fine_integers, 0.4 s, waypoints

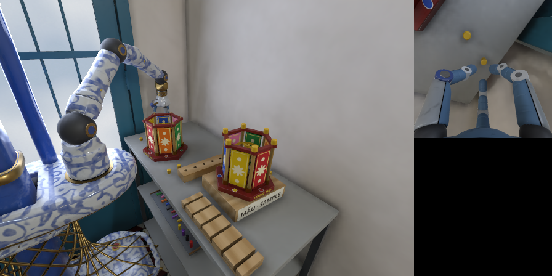R 504 331 89, -1 7 -100, 3 100 7, 28, tips 0 -22 147, 19 11 147, -19 11 147. Base. Camera 55 -745 542, 52 72 -46, 81 -58 2
50406,33070,8935,-444,-31297,-1162,2790,0,-2224,14675,1901,1072,14695,-1891,1082,14652,0,0,0

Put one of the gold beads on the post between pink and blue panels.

50909,34147,2159,-28,-31312,-1292,2810,0,-2062,14671,1770,976,14701,-1802,1030,14650,2,11,0
